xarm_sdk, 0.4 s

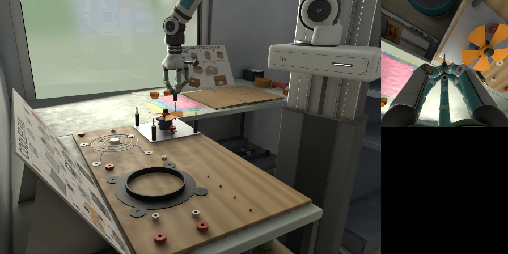R 253 -477 970, 0 0 -100, 77 -64 0, 10, tips 0 -13 147, 13 -4 147, 8 11 148, -8 11 146, -13 -4 147. Base. Camera 1072 445 1243, -66 -67 -33, -71 70 1
arm.set_servo_cartesian([252.6, -477.2, 969.8, -179.9, 0.1, 50.3])
arm.set_gripper_position(54)
arm.move_thumb(0.0, -12.7, 146.8)
arm.move_index(12.8, -4.1, 147.2)
arm.move_middle(7.9, 10.6, 147.6)
arm.move_ring(-7.8, 10.6, 146.2)
arm.move_little(-12.5, -4.0, 147.4)
base.move(0.0, 0.0, 0.0)

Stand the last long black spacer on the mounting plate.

arm.set_servo_cartesian([253.0, -476.6, 961.6, -179.9, 0.1, 50.3])
arm.set_gripper_position(0)
arm.move_thumb(0.0, -3.8, 141.9)
arm.move_index(-2.2, -1.6, 139.1)
arm.move_middle(-0.7, -0.6, 139.1)
arm.move_ring(-1.7, 2.1, 139.9)
arm.move_little(2.5, -2.0, 139.3)
